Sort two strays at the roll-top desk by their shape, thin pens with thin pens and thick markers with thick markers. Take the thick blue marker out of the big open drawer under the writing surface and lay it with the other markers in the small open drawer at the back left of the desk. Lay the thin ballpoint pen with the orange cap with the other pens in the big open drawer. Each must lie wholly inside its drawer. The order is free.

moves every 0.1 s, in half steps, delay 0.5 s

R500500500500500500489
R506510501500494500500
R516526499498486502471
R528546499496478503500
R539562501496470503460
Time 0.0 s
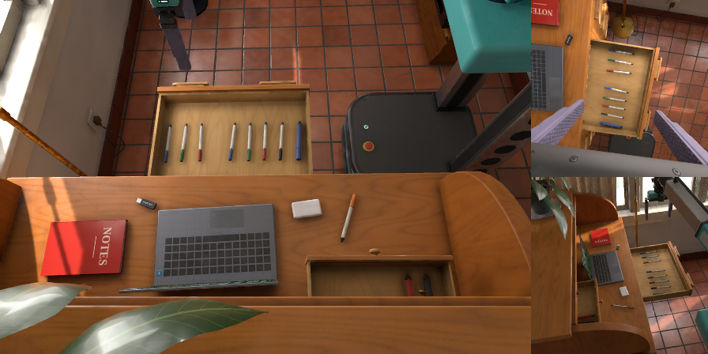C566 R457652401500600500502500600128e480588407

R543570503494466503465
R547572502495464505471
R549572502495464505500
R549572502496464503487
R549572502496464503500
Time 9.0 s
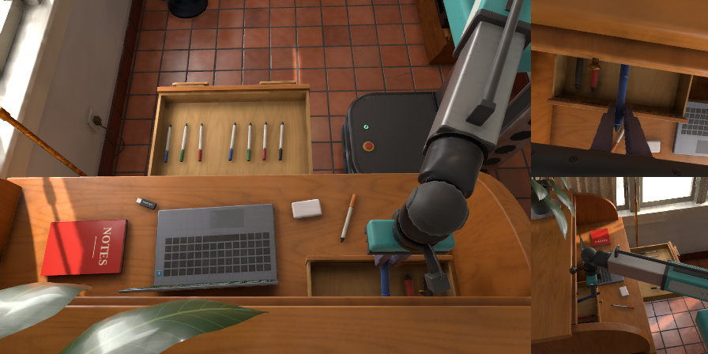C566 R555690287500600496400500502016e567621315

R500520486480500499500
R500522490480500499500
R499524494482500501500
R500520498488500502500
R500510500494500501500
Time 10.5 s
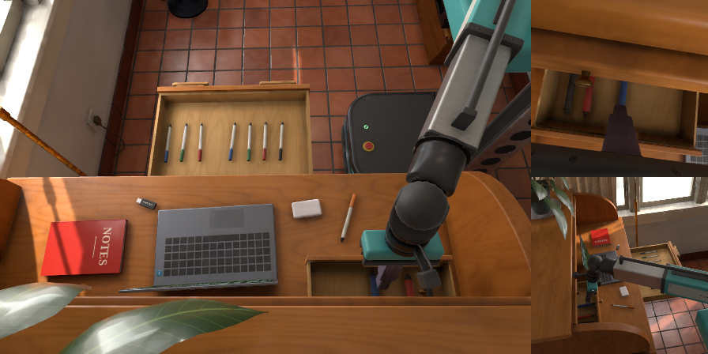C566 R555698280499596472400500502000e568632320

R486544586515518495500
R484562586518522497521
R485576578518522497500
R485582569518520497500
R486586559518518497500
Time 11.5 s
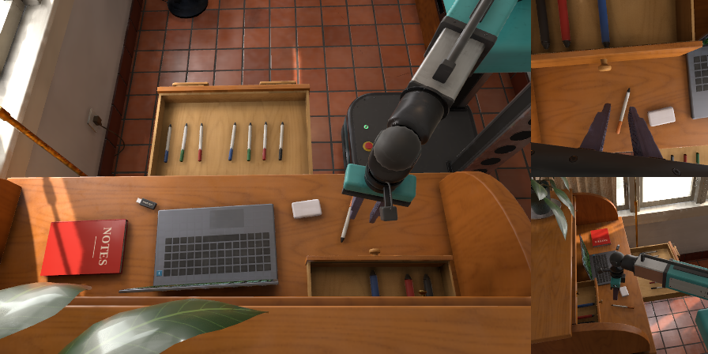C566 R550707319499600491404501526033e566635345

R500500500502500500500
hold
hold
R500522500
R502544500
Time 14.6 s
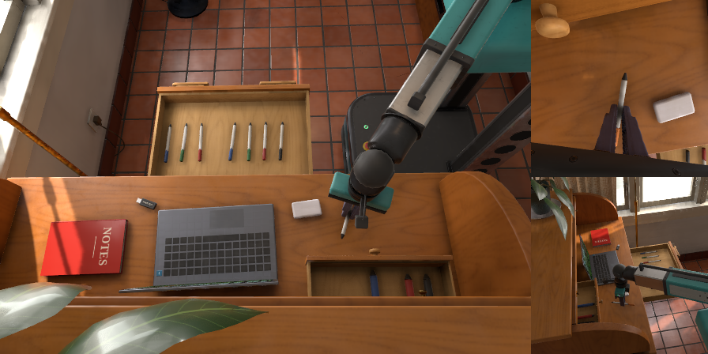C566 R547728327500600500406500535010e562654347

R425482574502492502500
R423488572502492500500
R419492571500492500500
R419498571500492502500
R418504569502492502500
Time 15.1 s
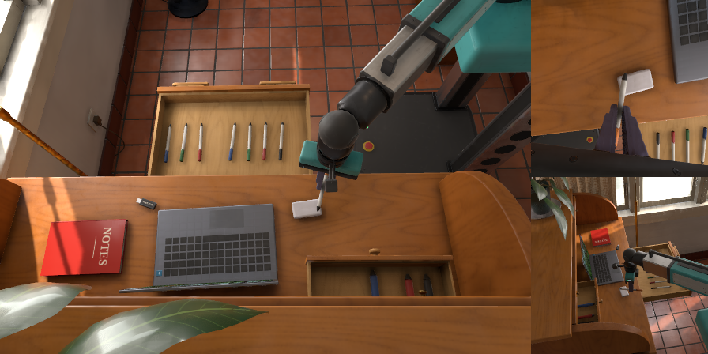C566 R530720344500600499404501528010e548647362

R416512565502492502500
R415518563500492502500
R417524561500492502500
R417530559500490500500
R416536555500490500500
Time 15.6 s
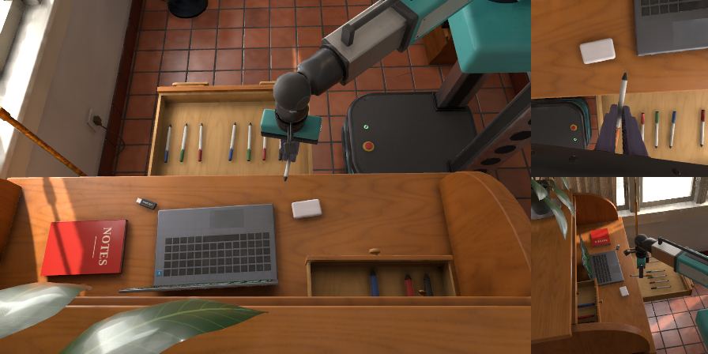C566 R509717364501600499402501521010e530645378

R416540553500492502500
R417546549502492502500
R419550546502492502500
R422550544500492502500
R428546541500494502500
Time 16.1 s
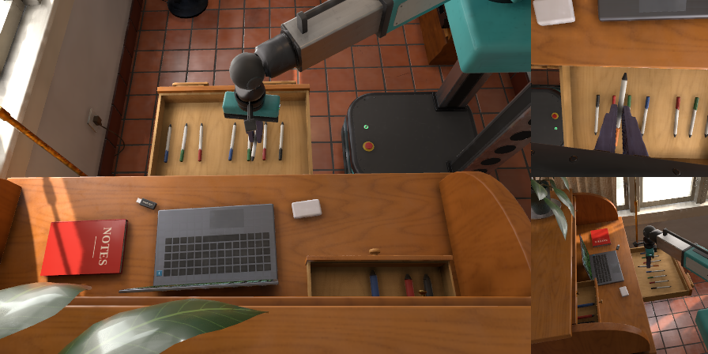C566 R487722381501600499401501513010e509649391

R443536534500496500500
R461524523500496500500
R480512512
hold
hold
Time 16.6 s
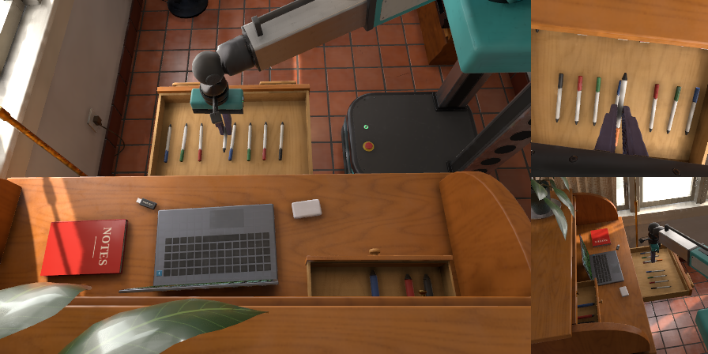C566 R465735394500600500400500505010e488660401

hold
hold
R502526498
R501552496
R499566496
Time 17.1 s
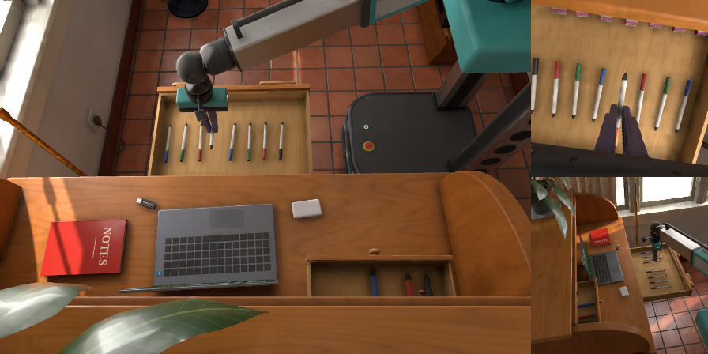C566 R455740399500600500400500502010e479666406

R500566498
R500556500
R500538500
R500518500
hold
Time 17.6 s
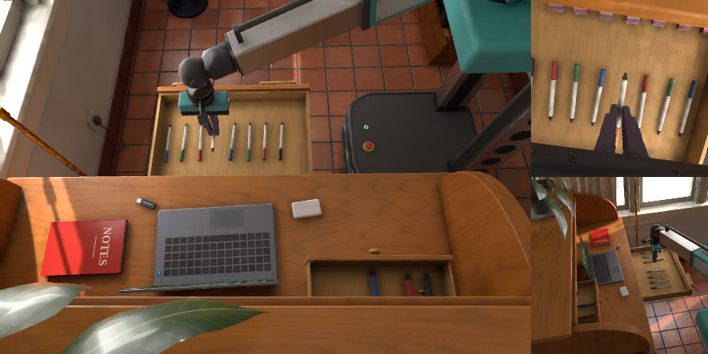C566 R456746398500600500400500502010e479671405

R500500500
hold
R500500500500500500514
hold
hold
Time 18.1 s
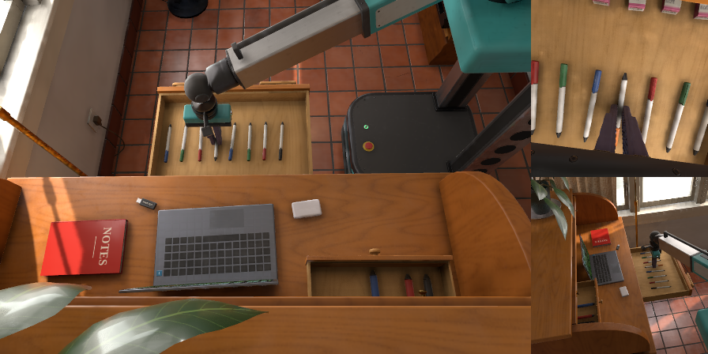C566 R456758398500600500400500502010e479682405

hold
hold
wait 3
R500480500
R500458500500500500511
R500434500
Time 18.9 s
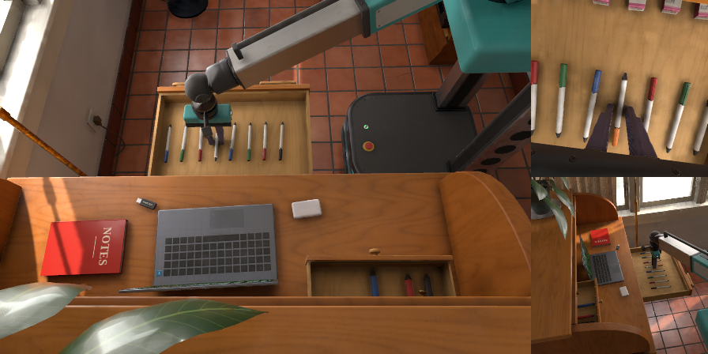C566 R456758398500600500400500502024e479682405

R500420500500500500540
R500410500500500500540
R500408500500500500540
R500412500500500500540
R500420500500500500540
R500438500500500500531
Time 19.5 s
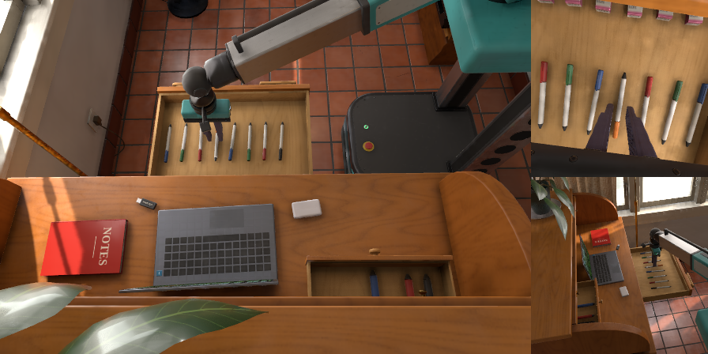C566 R456750398500600500400500502024e479674405

R500458500
R500478500
hold
hold
hold
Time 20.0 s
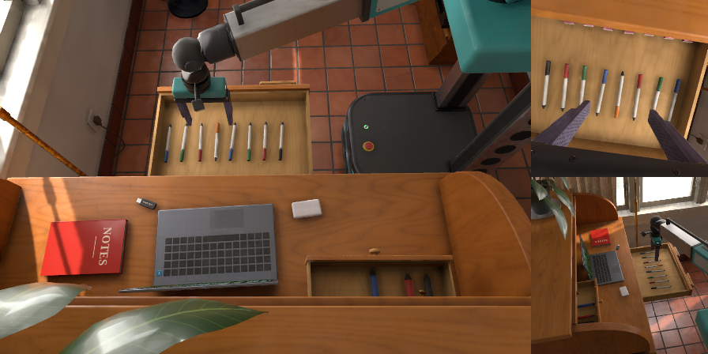C566 R456727398500600500400500502116e480654405

hold
hold
hold
hold
hold
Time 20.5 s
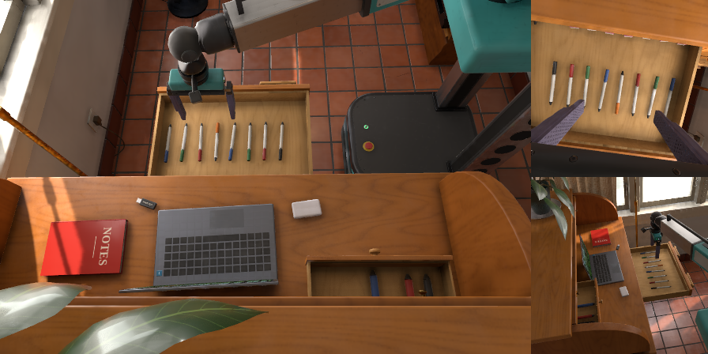C566 R456721398500600500400500502128e480649405

hold
hold
hold
hold
hold
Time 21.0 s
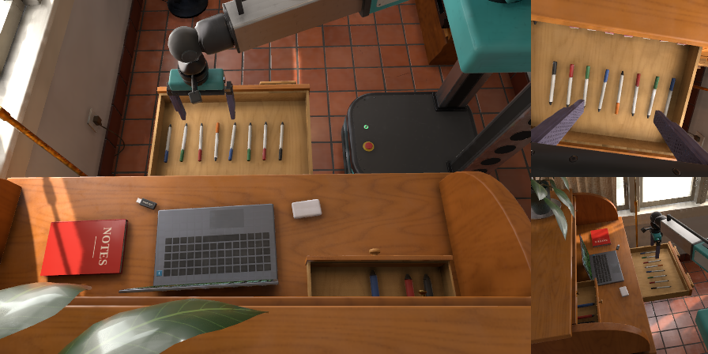C566 R456721398500600500400500502128e480649405

done
